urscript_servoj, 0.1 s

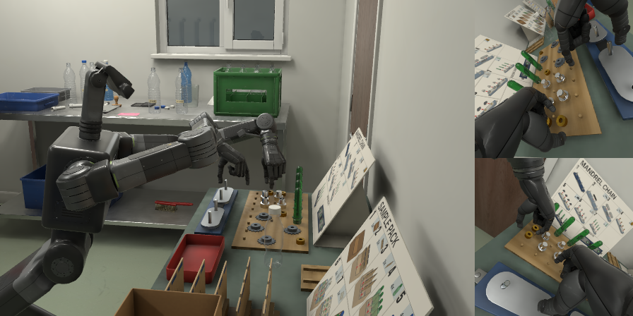R joints 115 -6 -91 82 -111 98 -78, 508 120 939, 0 0 -100, 96 -28 0, 54, tips 15 0 124, 15 95 126, 6 44 74, -10 40 66, -21 39 59. L joints 91 24 -49 45 91 -95 -65, 647 192 902, 0 -1 -100, -9 100 -1, 27, tips 15 -18 125, 15 -76 125, 6 -43 75, -10 -40 66, -21 -39 59. Torso joints 177. Base. Camera 310 -1473 1475, 13 95 -27, 99 -13 1
servoj([2.0137, -0.1059, -1.5913, 1.4351, -1.9304, 1.7104, -1.3664]) # right
rq_move(111) # right
set_thumb([0.015, 0.000, 0.124]) # right
set_index([0.015, 0.095, 0.126]) # right
set_middle([0.006, 0.044, 0.074]) # right
set_ring([-0.010, 0.040, 0.066]) # right
set_little([-0.021, 0.039, 0.059]) # right
servoj([1.5825, 0.4157, -0.8497, 0.7853, 1.5945, -1.6568, -1.1317]) # left
rq_move(183) # left
set_thumb([0.015, -0.018, 0.125]) # left
set_index([0.015, -0.076, 0.125]) # left
set_middle([0.006, -0.043, 0.075]) # left
set_ring([-0.010, -0.040, 0.066]) # left
set_little([-0.021, -0.039, 0.059]) # left
set_torso([0.177])
set_base([0.000, 0.000, 0.0000])

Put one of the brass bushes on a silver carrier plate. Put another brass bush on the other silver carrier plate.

servoj([2.0026, -0.0545, -1.6112, 1.4221, -1.9476, 1.6838, -1.3977]) # right
rq_move(150) # right
set_thumb([0.015, 0.013, 0.124]) # right
set_index([0.015, 0.086, 0.125]) # right
rq_move(184) # left
set_little([-0.021, -0.039, 0.060]) # left
set_base([0.000, 0.000, 0.0004])
